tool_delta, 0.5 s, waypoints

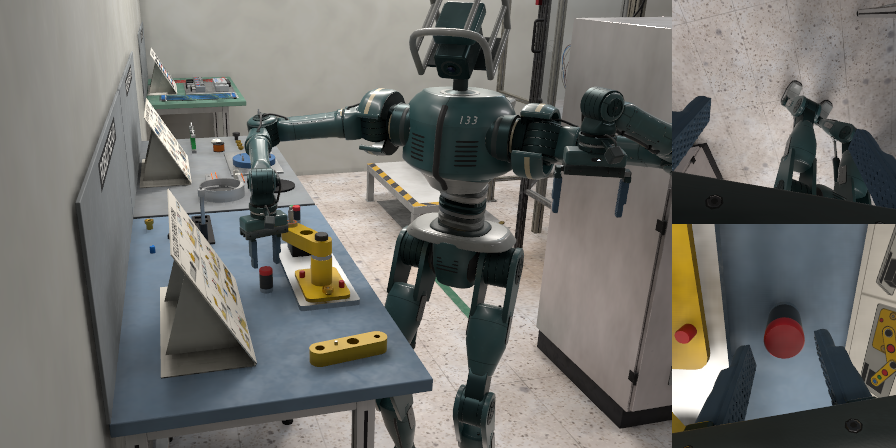R -174 674 1533, 1 100 0, -87 1 -48, 48. L 505 440 1265, 0 100 0, -98 0 20, 110. Base. Camera 1608, 0 35 94, 100 0 0

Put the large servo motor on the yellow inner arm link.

R500500534498500500500 L500500500501500501500 B500500500
